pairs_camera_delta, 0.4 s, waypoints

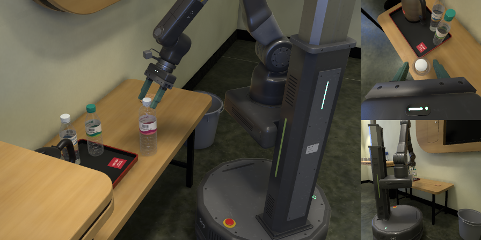R -113 -67 1387, -46 87 15, -60 -44 67, 64. Camera 1408, 2 -85 -53

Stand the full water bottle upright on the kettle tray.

position x=+0 y=+0 z=+0 rotation rx=+0.0 ry=-0.1 rz=+0.0 grip=-40
